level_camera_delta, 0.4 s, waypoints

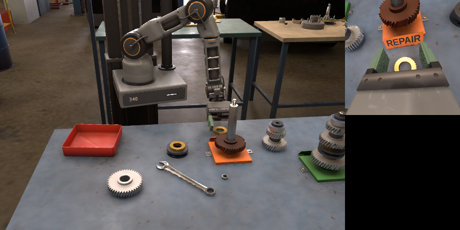R 195 595 1030, 7 44 -90, -100 -1 -8, 74. Base. Camera 636, 0 47 88, 100 0 0

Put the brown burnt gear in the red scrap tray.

R506458413500499500500 B500500500
